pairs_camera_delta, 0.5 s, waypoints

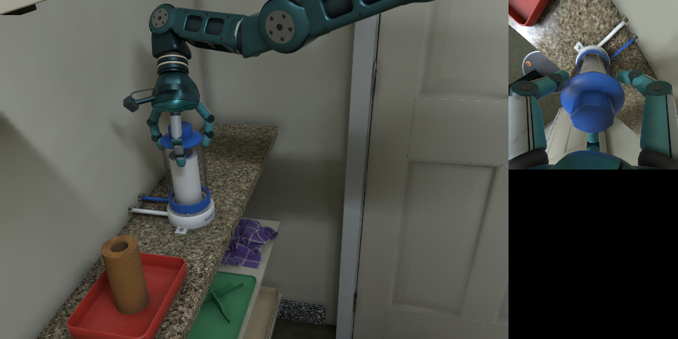R -148 -45 966, 4 86 50, -7 -50 86, 84, tips 0 -51 153, 43 25 153, -44 25 153. Base. Camera 608, -5 -86 -50

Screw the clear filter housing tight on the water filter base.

position x=+1 y=+1 z=+1 rotation rx=+2.6 ry=+47.5 rz=+27.3 grip=-21 thumb thumb_x=+0 thumb_y=+22 thumb_z=-5 index index_x=-27 index_y=-15 index_z=-7 middle middle_x=+27 middle_y=-15 middle_z=-7 | base forward=+0 left=+0 turn_left=+0.0
